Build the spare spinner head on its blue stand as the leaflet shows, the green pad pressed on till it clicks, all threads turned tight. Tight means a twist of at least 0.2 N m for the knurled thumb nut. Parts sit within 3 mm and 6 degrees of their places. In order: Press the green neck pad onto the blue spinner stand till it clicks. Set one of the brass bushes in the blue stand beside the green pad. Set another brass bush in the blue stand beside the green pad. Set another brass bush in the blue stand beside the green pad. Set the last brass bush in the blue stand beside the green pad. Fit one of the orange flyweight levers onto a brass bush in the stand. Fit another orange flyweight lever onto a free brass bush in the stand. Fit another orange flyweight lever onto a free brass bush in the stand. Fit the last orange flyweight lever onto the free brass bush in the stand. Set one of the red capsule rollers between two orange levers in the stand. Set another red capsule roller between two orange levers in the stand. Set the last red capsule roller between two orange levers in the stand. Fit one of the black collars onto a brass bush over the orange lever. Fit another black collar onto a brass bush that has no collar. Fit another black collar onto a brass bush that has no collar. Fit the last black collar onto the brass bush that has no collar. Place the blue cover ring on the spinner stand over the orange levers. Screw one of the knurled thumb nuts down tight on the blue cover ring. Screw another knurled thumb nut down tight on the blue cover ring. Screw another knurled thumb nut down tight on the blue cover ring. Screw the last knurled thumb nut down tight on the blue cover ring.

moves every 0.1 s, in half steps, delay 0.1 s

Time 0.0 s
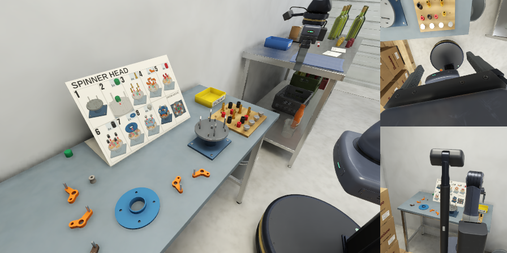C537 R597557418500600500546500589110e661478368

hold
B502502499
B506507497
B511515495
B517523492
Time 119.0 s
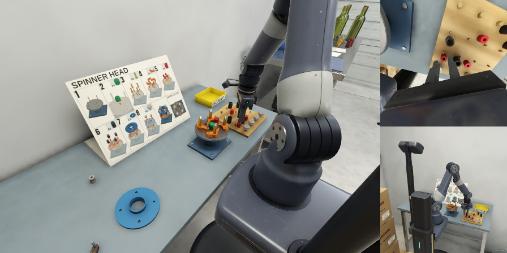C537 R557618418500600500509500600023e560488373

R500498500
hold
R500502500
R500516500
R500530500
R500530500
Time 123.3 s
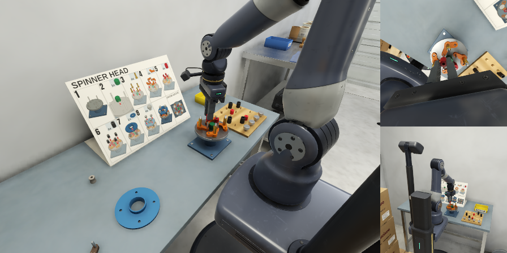C537 R518595388500600500474500597017e557478340

R502508499
R502508499
R501508502
R501508502
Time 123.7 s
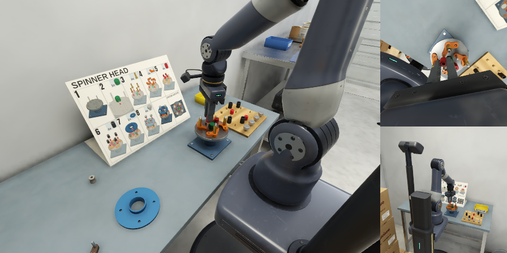C537 R518597387500600500474500597017e556478342

R500508500
R502508499
R502506499
hold
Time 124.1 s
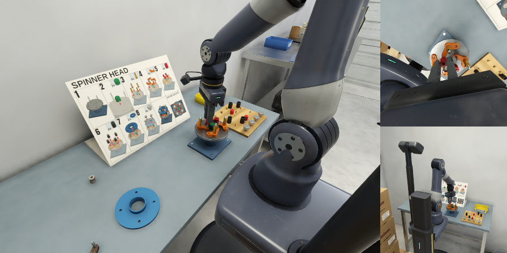C537 R518599387500600500474500597017e555479343

hold
hold
R501512502
R501524502
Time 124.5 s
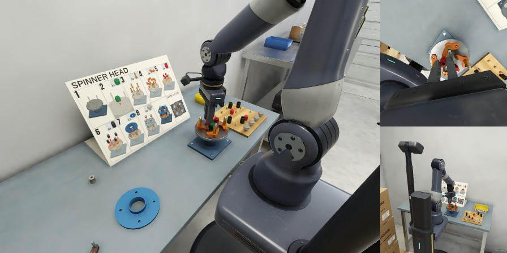C537 R518599387500600500474500597017e554479343

R500526500
R500518500
R500508500503500500500
hold
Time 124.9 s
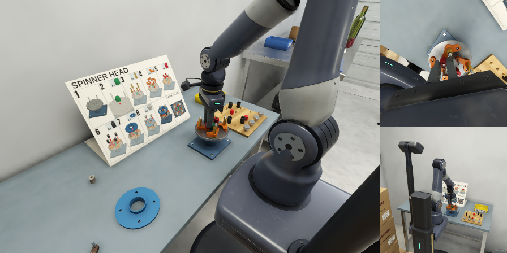C537 R518604387500600500474500597017e552480346

hold
hold
R501500502500500500510
R501500502500500500507
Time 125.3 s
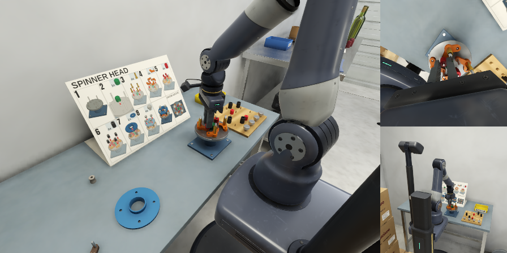C537 R518604387500600501474499597017e552480346

hold
hold
R502488499
R501466502
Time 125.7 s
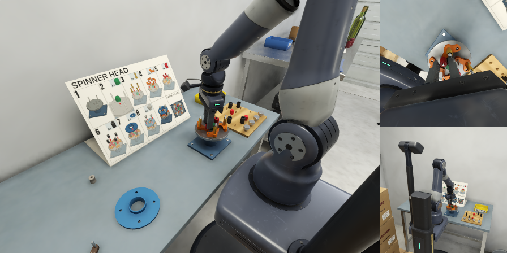C537 R518604387500600501474500597024e552479345

R511450517
R528448542
R541464565
R547490581
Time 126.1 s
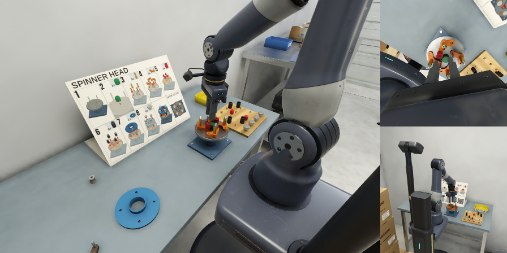C537 R522594394500600501474499597024e557478342

R552512587
R553524588
R553528588
R553530588500498500500
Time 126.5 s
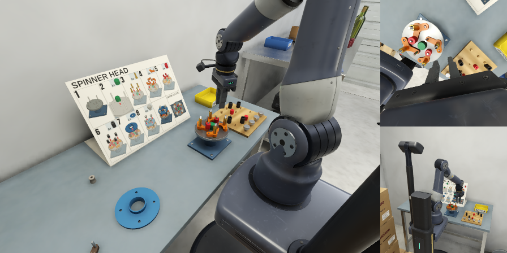C537 R533597412500600500474500597024e555481356

R554530586
R554532586
R551536582
R550544581
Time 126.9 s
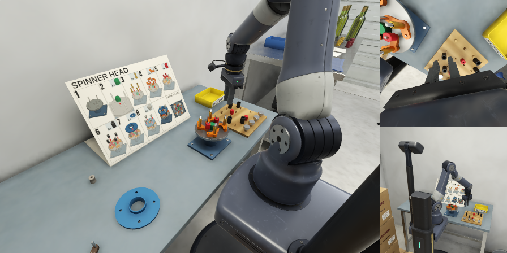C537 R545603430500600499473500596024e557487372

R542552569
R532558554
R520556533
R510548515
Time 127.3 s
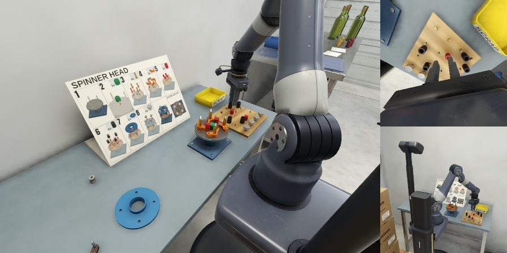C537 R553615444500600499473501596024e559496386

R505530506
R501512502
hold
hold
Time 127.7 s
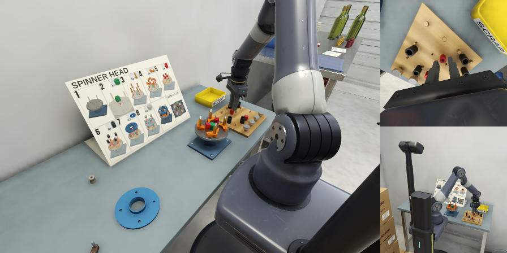C537 R554620445500600500473500596024e559498389

hold
hold
R500500497
hold
R500498497
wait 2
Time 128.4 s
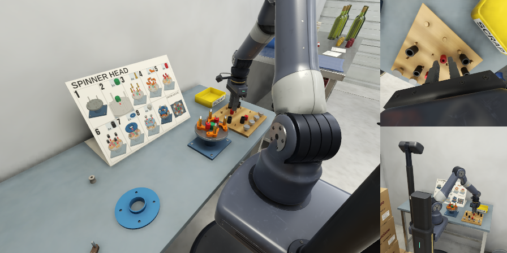C537 R554620445500600500473500596024e559498389

hold
R499510498
R499522498
R502522499
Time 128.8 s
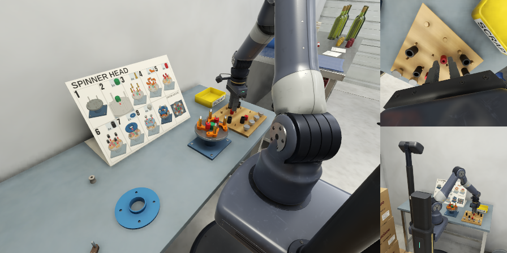C537 R554623445500600500473500596024e559499390

R502514499
hold
hold
R500500500500500500476
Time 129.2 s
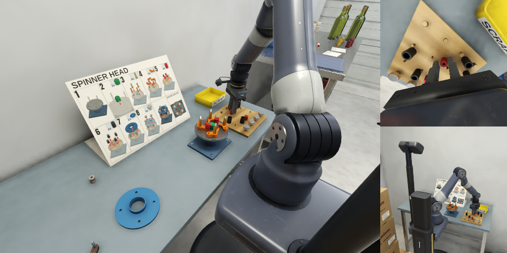C537 R554625445500600500473500596024e559500391

hold
hold
hold
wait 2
R499474498
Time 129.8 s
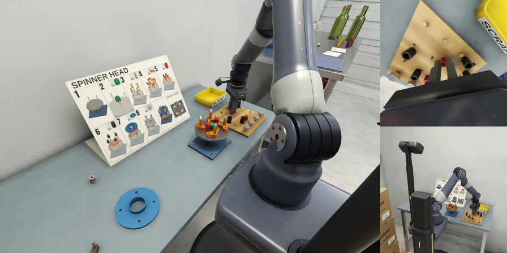C537 R554625445500600500473500596016e559501392

R496448493
R482430473500498500500
R467424452500496500500
R453430435500496500500
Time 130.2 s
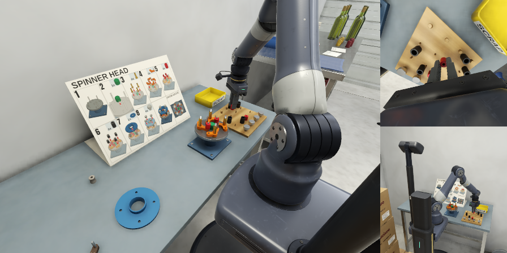C537 R551614441500600500472500596016e558492381

R448440426
R444446421497496500500
R443448420
R442450418498496501500
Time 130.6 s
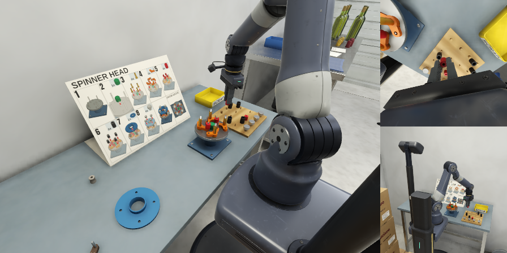C537 R540601426501600500470500595016e555484363

R440450417
R440456417498496501500
R442464418498496501500
R447486424500496500500
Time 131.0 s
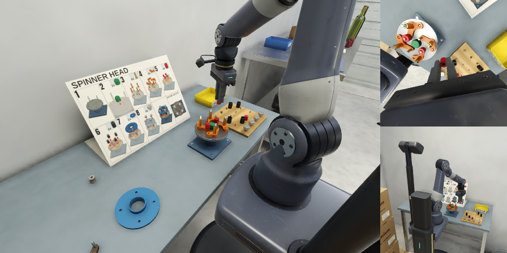C537 R527591408500600500467500594016e556479347

R454510436498496501500
R471528462
R486534483
R496524495500500500500
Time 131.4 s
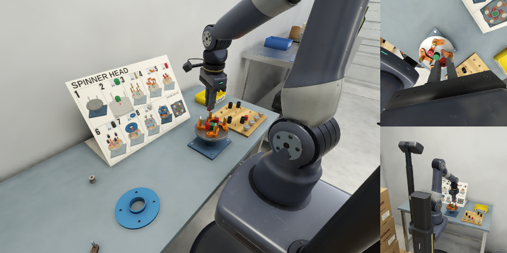C537 R519593397500600500465500594016e554479345

hold
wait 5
R501500502
hold
hold
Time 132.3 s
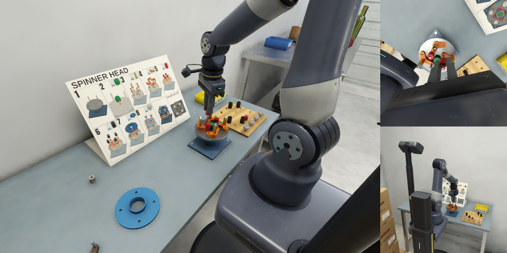C537 R518595397500600500465500594016e554479346

hold
R502502499
R502506499
R499508498
R500508500
R502508499
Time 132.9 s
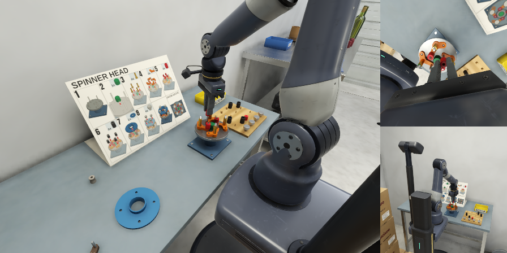C537 R518597397500600500465500594016e553480347

R502508499
R500508500
R501508502
hold
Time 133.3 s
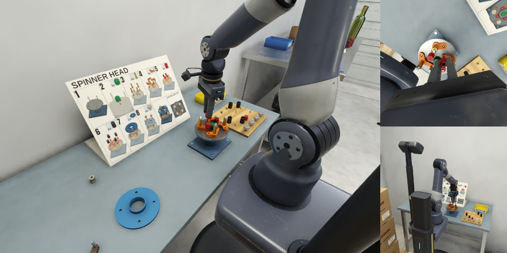C537 R518599396500600500465500594016e552480348

R500502500
hold
hold
hold
R502512499
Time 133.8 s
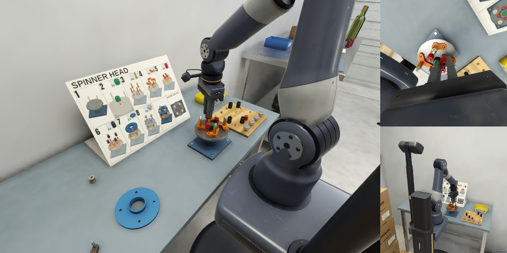C537 R518599396500600500465500594016e552480348

R502524499
R500524500
R501518502
R503508500
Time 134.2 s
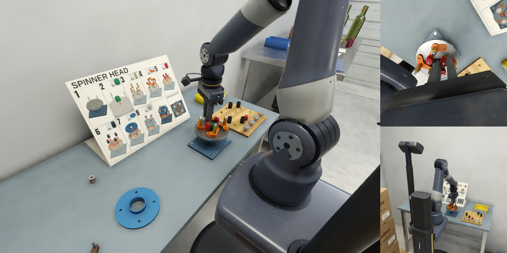C537 R518604396500600500465500594016e550481352

R502502499
hold
hold
R500500500500500500510
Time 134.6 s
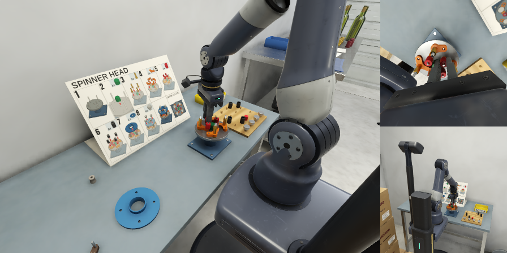C537 R518604396500600500465500594016e550481352

R500500500500500500507
hold
hold
R503496500
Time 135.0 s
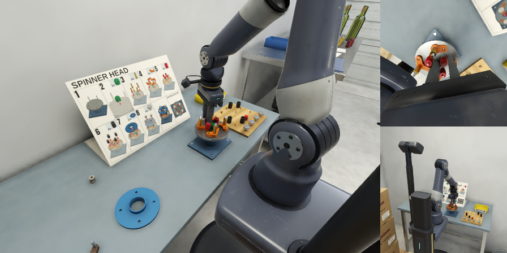C537 R518604396500600500465500594023e550481352

R503476500
R504452502500498500500
R511428507500496500500
R521420516500494500500
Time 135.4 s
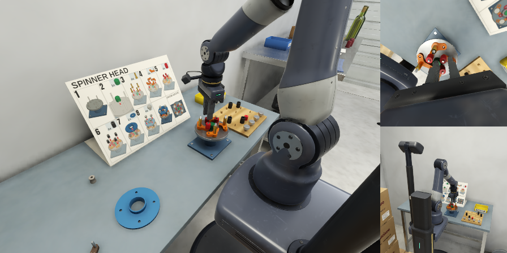C537 R519597397500600500464500593023e554479346

R545438532500492500500
R567474548500492500500
R573512556500492500500
R576540556500492500500
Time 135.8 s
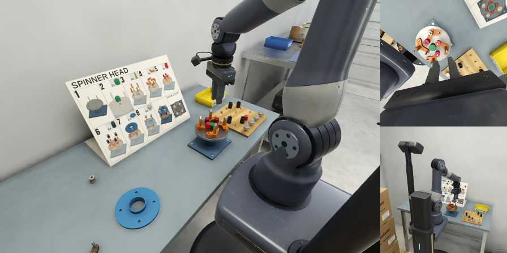C537 R530587404499600500459500591023e558479344

R575554555500492500500
R575558555502492499500
R573558553500492497500
R573558553500492497500
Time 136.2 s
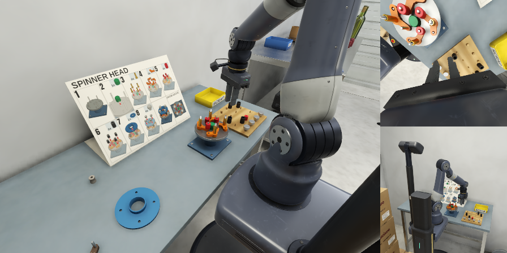C537 R546598416499600500454500589023e559482359

R571556553502492499500
R571556550502492499500
R566552547502492499500
R553546539502494499500
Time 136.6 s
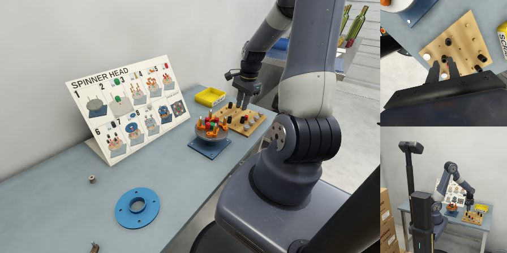C537 R561610427500600499448500586023e563488374

R539540527502496499500
R524530516500496500500
R511516507
R504506502
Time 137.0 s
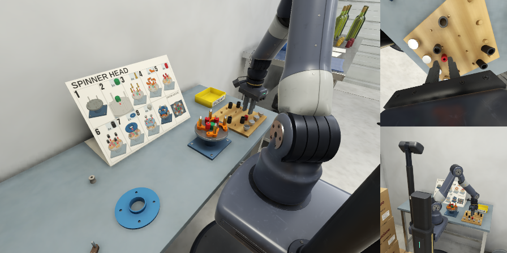C537 R568618432500600499445500584023e566492381

hold
hold
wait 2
R497498497
hold
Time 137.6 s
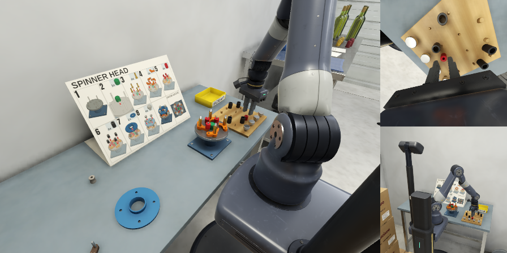C537 R568618432500600500445500584023e566492381

hold
hold
R500516500
R500530500
